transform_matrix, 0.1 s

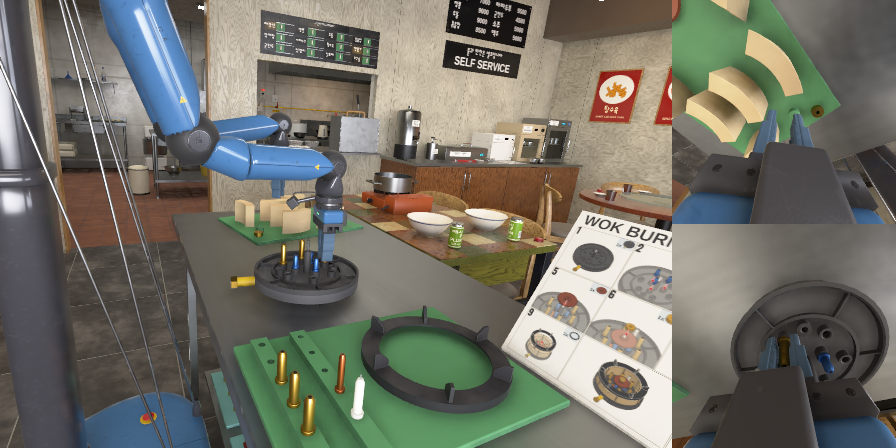R 509 -168 886, 0 0 -100, -15 -99 0, 18. L 514 221 962, 0 0 -100, -64 -77 0, 23. Base. Camera 92 -998 1226, 45 85 -27, 89 -45 7
right matrix: 0.989 -0.145 -0.001 0.509 -0.145 -0.989 0.001 -0.168 -0.001 -0.001 -1.000 0.886; gripper: 0.018
left matrix: 0.765 -0.644 0.000 0.514 -0.644 -0.765 0.002 0.221 -0.001 -0.002 -1.000 0.962; gripper: 0.023
base: 0.000 0.000 0.000

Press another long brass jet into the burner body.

right matrix: 0.989 -0.145 0.000 0.509 -0.145 -0.989 0.001 -0.168 0.000 -0.001 -1.000 0.886; gripper: 0.028
left matrix: 0.765 -0.644 0.000 0.514 -0.644 -0.765 0.003 0.221 -0.002 -0.002 -1.000 0.962
